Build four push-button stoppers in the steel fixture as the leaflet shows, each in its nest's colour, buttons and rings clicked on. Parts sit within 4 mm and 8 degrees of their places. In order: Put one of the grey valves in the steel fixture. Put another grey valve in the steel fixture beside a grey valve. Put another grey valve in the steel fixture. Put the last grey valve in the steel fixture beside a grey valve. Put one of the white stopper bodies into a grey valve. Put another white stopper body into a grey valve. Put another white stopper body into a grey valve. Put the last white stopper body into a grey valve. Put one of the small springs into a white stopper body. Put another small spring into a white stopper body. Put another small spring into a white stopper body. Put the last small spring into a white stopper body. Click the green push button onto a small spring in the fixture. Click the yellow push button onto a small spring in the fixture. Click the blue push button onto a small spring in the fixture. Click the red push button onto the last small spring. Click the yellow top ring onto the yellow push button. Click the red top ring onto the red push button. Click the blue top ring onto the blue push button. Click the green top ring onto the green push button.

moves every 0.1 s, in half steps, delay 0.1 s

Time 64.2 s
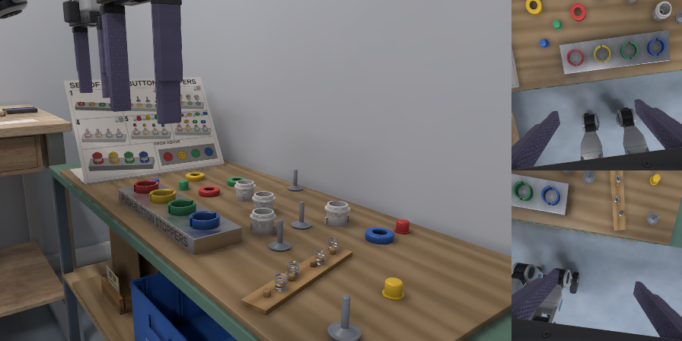C514 R471517381500600500560500420128e442453312 L427519470500600500560500420128e365468509

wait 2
R501500497500502500500
R502498493502504499500
R505498490503506501500
R505498485503506501500e493504488
R508498482504508500500e489506483
R506498478504512500500e487512479
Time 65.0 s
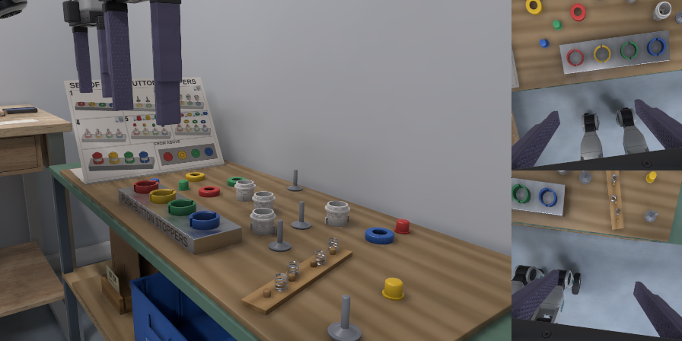C514 R472517378500600502556502418128e440455308 L427519470500600500560500420128e365468509

R508500476504512500500e487516477
R508500476505512502500e488520475
R507502474508514503500e488524475
R505504474508516503500e487526473
R504506477509516505500e490530474
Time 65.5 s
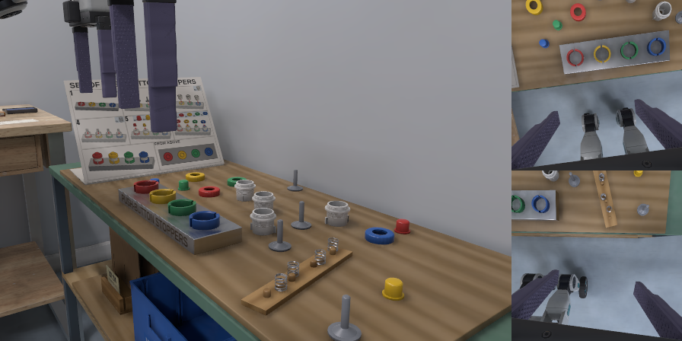C514 R474517372498600508547508412128e437460302 L427519470500600500560500420128e365468509

R503508480509514507500e492536475
R502512482511512506500e493540477
R499516487511512506500
R496516495510510509500
R496518500510508509500e505544491
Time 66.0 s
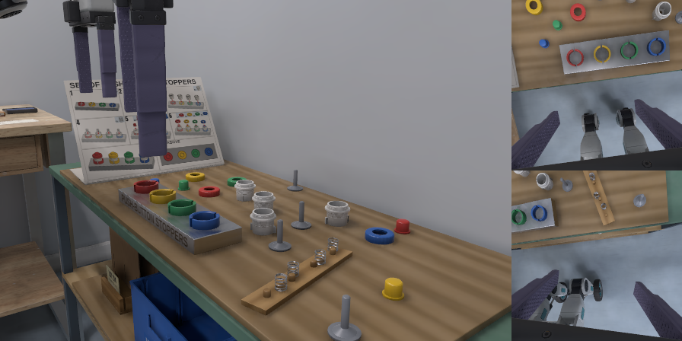C514 R474520367494598519534520408128e435472295 L427519470500600500560500420128e365468509

R494520507511506511500e508550493
R493518516511504511500e512550497
R492518523508500510500e519548505
R490516530508498510500e525548509
R490514534507496508500e528540517
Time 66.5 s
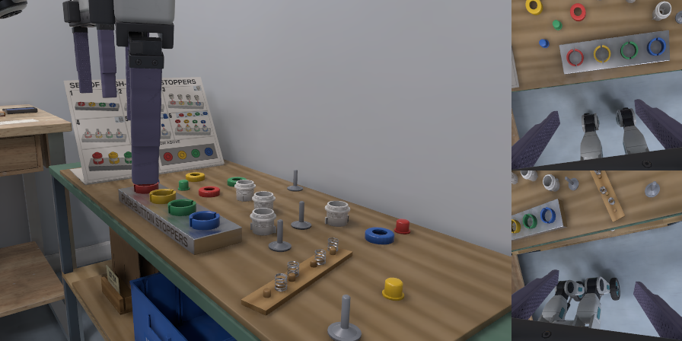C514 R473525370486594530527532409128e438485294 L427519470500600500560500420128e365468509

R489510539505494507500e530538522
R488506541502492506500e533530530 Le499498498
R490502545501490504500e536522531
R489498547501488502500e539516538
R488496546498488501500e536506537
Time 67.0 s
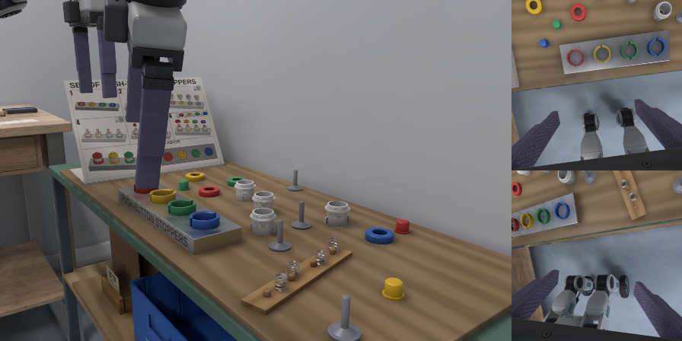C514 R470527381478592532530538413128e446494301 L427519470500600500560500420128e365468509

R490492540495488498500e534496536
R491490538494488496500e531488540 Le499500498
R492488535493490494500e531484540
R493486531491490493500e526478539 Le502504499
R495486526490492491500e521470537
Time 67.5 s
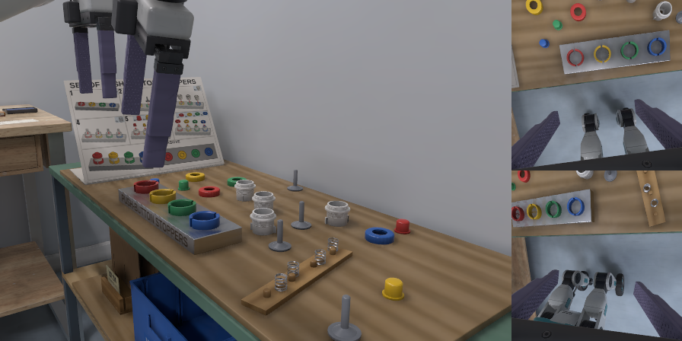C514 R467524393478595524542531415128e457491314 L427519470500600500560500420128e364468509

R498482522489492489500e518466534
R498482518489494489500e515466533
R500482515489494489500e511466528
R503482512489496489500e508466525
R503482507489498489500e504464522
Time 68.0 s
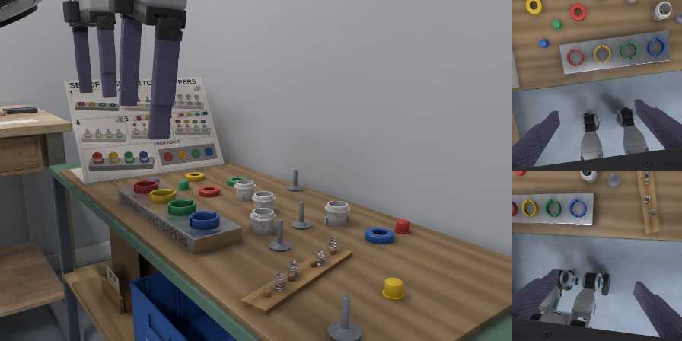C514 R466520398485598513550519415128e460484322 L427519470500600500560500420128e365468509

R504484505491498488500e502470516
R506486504491498488500e501474514
R505486502492500490500e500472515
R504486500493500492500e497474510
R502490499495500493500e498484507
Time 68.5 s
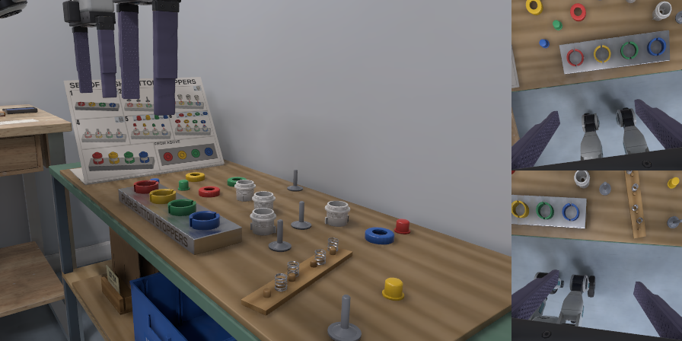C514 R468515399496600503552504415128e461473328 L427519470500600500560500420128e365468509

R502492499496500495500e498486507
R502494499497500497500
R502498499499500498500
hold
R500500500
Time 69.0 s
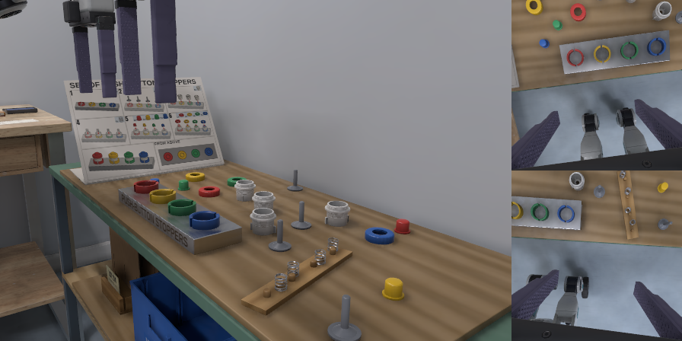C514 R468514399500600500552500415128e461472328 L427519470500600500560500420128e365468509

hold
hold
B502500501
B511500503
B525500508
B540500513
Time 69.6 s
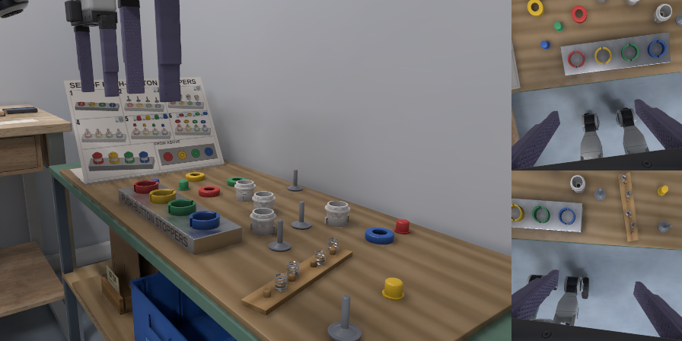C514 R470514401500600501553500415128e462472330 L428518472500600500561500421128e366468510

B550501516
B555501517
B553501516
B546501514
B535500511
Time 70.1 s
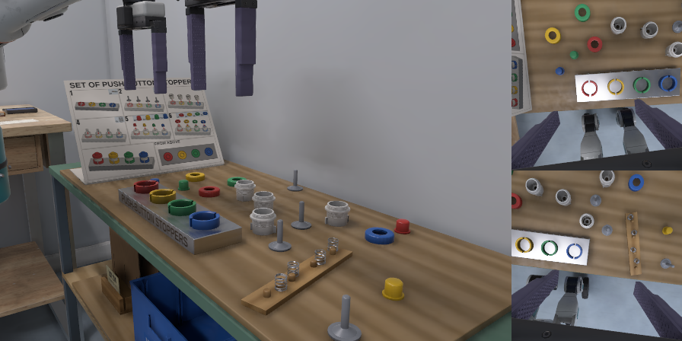C514 R492514427500600500558500418128e487472354 L446519495500600500566500425128e380468528

B521500507
hold
hold
hold
hold
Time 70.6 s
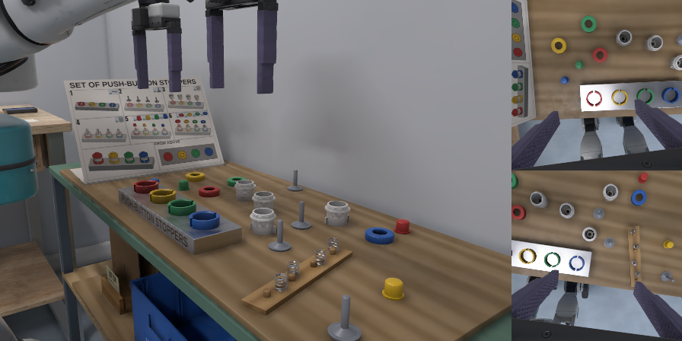C514 R497514434500600500559500419128e496472363 L449519501500600500567500426128e385468535

hold
hold
hold
R509520501500500500460
R520544501500500500460
R530564501500500500460
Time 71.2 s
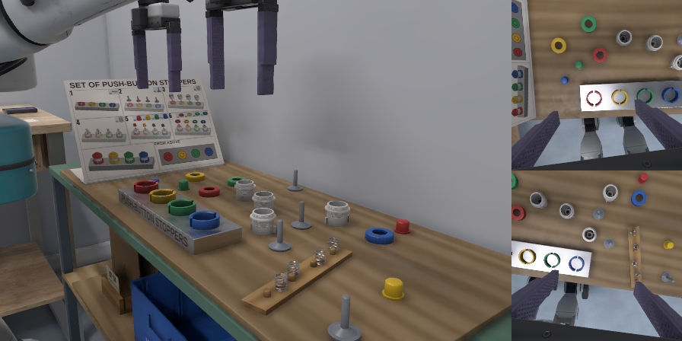C514 R498516434500600500559500419128e496472363 L450519501500600500567500426128e385468535

R536578503
R540586504500500500460
R542588503500500500460
R539592502501500497460e502524495
R535594501501500497462
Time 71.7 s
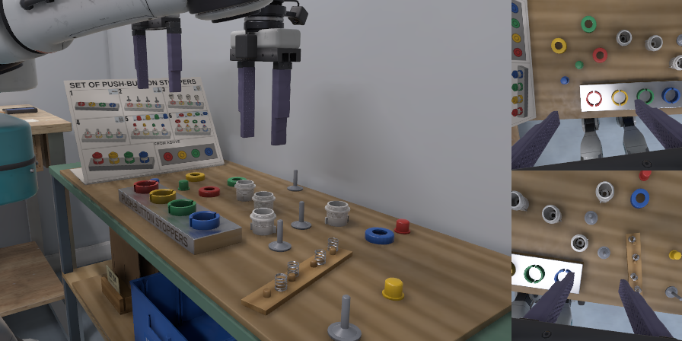C514 R508537435499600500559500419065e497481362 L450519501500600500567500426128e385468535

R526592501
R520590501
R512576502
R504556500
R502530499
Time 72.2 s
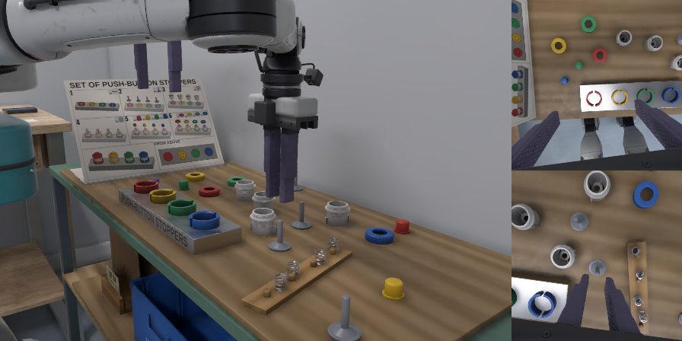C514 R515562435499600500559500419027e498488362 L450519501500600500567500426128e385468535

hold
hold
hold
hold
R501512502
R501526502
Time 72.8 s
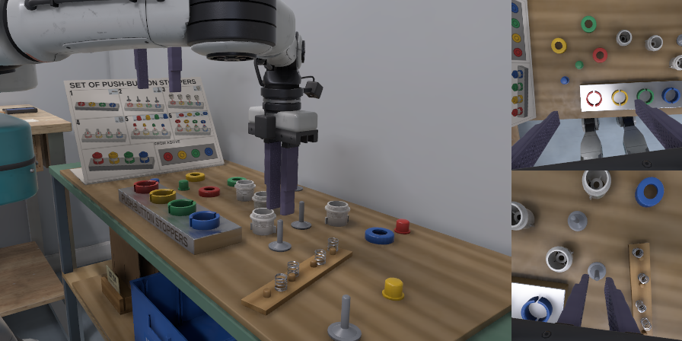C514 R515566435500600500559500419027e499490362 L450519501500600500567500426128e385468535

R500534500
R500534500
R500530500
R500524500500500500473
R500514500
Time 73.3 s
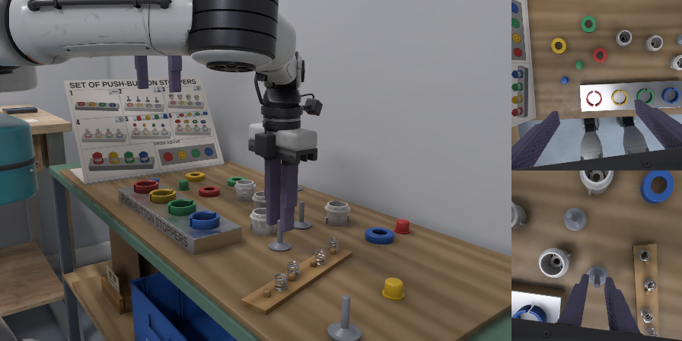C514 R515575435500600500559500419027e499493363 L450519501500600500567500426128e385468535

R500506500
hold
hold
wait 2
R500480500
R496460500e497482493
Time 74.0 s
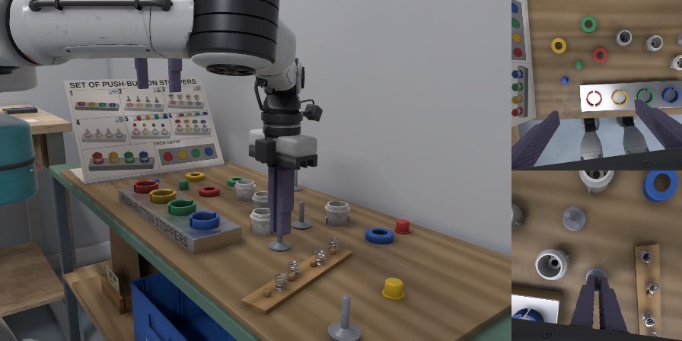C514 R515576435500600500559500419008e499493363 L450519501500600500567500426128e385468535

R482444503e498476494
R464438508e498478494
R441450515e500482504
R422468520
R414480521
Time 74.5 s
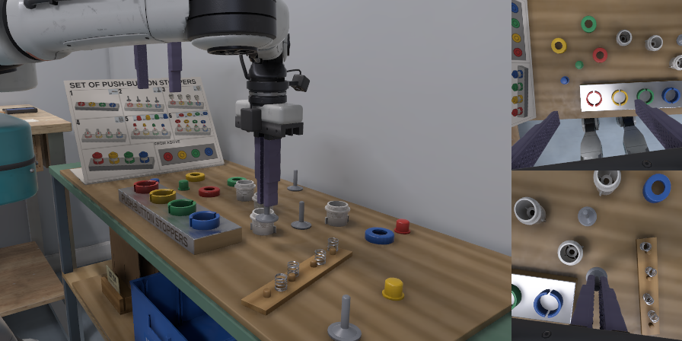C514 R507562437500600500559500419008e498488362 L450519501500600500567500426128e385468535

R412486522
R416490520
R427496518
R451510511
R472522507
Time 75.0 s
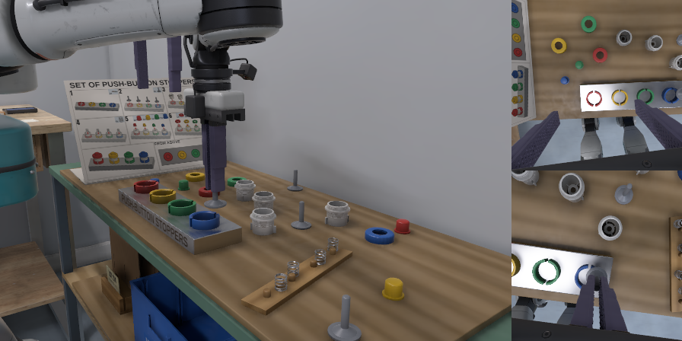C514 R484559443501600500559499419008e500486370 L450519501500600500567500426128e385468535

R488516503
R496506501
hold
R502500499
R502502499
R502508499
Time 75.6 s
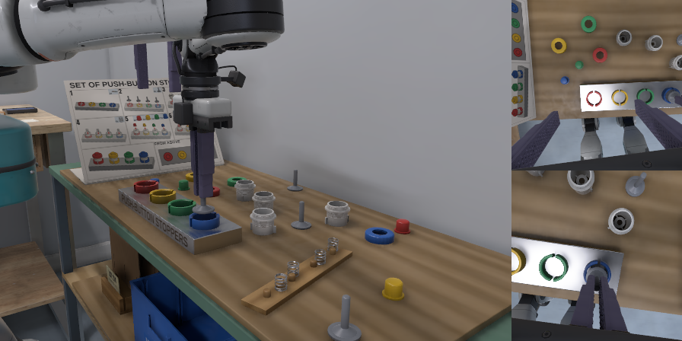C514 R480562443500600500559500419008e500487371 L450519501500600500567500426128e385468535

R502516499
R501522502
R501522502
R500520500
R500518500
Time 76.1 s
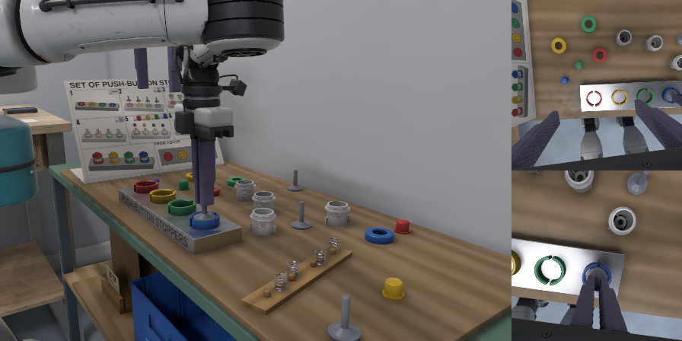C514 R481567444500600500559500419008e501489372 L450519501500600500567500426128e385468535

R500510500502500499500
hold
hold
R500502500500500500519 L481510507
Re500492504 L460520518
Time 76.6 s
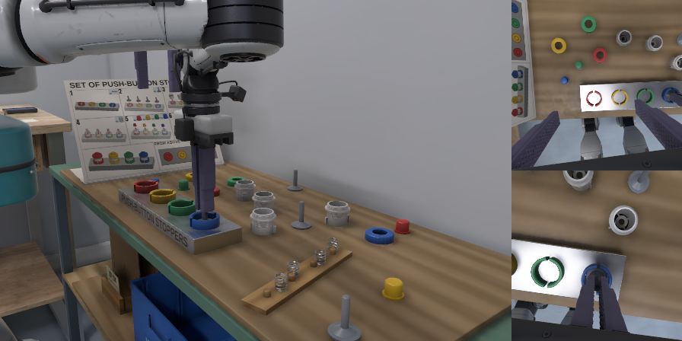C514 R481568443500600501559500419008e501490372 L450519501500600500567500426128e385468535

L442530527
R500498500 L429538532
R500476500 L420542536
R501450497 L416542537
R509430486497504503500 L416542537
